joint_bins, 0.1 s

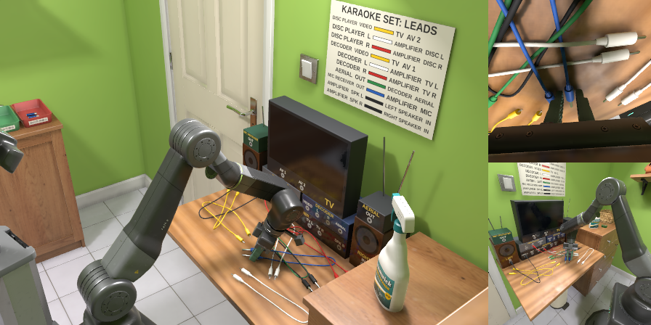R joints 15 46 78 20 74 -139, 521 -106 816, -19 40 -90, -90 -43 0, 20. Torso joints 365. Base. Camera -393 -850 1822, 66 57 -49, 65 -76 -1

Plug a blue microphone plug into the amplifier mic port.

128 128 128 128 128 128 0 128 128 128 128
